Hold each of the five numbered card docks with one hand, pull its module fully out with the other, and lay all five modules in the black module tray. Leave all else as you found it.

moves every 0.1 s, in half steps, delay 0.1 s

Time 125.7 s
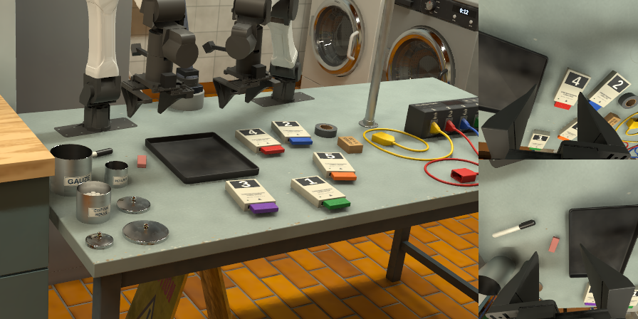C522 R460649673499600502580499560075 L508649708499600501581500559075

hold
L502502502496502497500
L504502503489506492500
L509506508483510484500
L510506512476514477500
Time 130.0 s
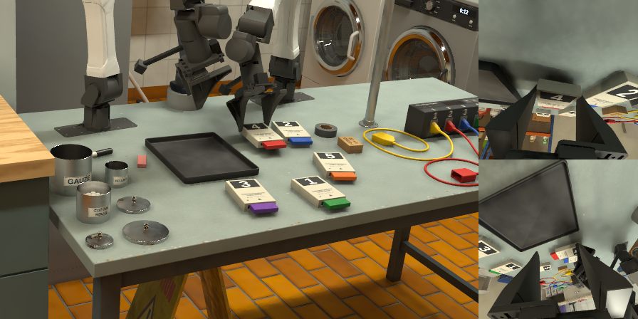C522 R489642687537589525461490592072 L522666717521585452591502542070

R530490521501458484500 L488452477487536503500
R533488519501458484500 L491462476487542502500
R533492519501460484500 L491464474485544501500
R529504518501468486500 L490456471484544501500
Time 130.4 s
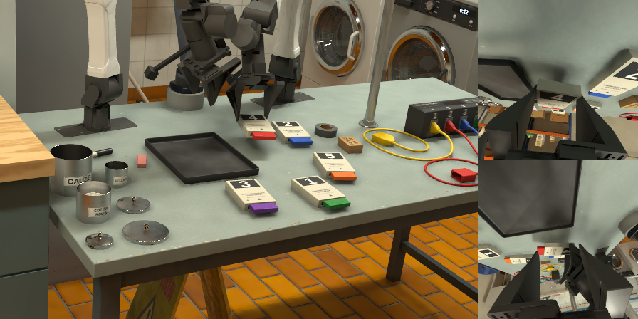C522 R494641689538586535439495579072 L520660715508584447598503520070

R523518519500476490500 L486450467483544503500
R517522516 L484450468484544501500
R509526514504494501500 L486452469484546501500
L487450473485546501500
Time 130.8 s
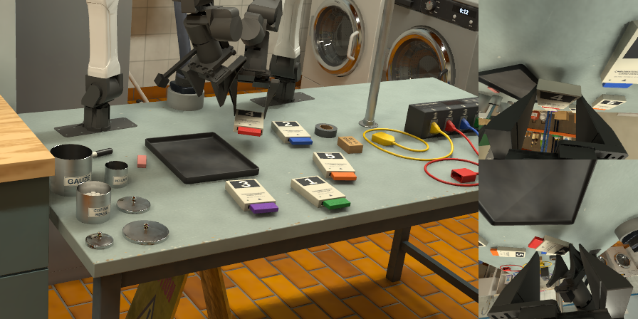C522 R498643692539584539429500570072 L518657714491583445599502488070

L489452475487544503500
L489460475489544502500
R501508506502500500500 L489470475492544500500
L489474475492544500500
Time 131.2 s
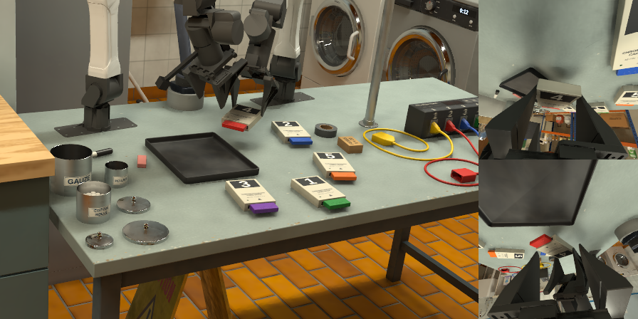C522 R498643692538584539429499570072 L517654713478583449593502463070

R501506506 L489476475491544502500
L490474480491544502500
L488472479491544502500
L489472482491538502500
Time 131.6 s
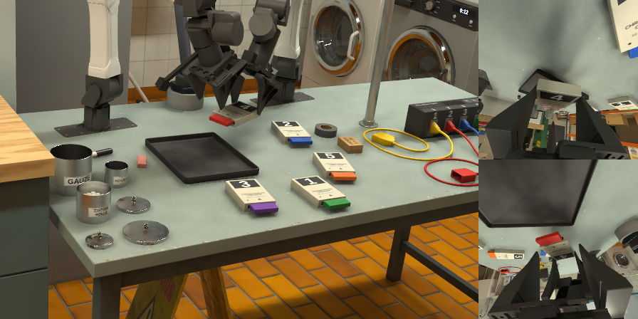C522 R498644692538584539429499571072 L516652712465583456579502439070

L489472482491530502500
L493476482493518503500
hold
L495484485
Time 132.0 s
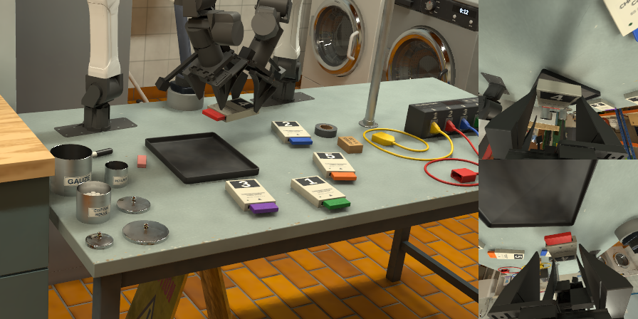C522 R498644692538584539429499571072 L515650711458583462568501427070

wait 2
R504510509504500499500
R506516511506500499500
R509524516509502498500
R511528518509502498500
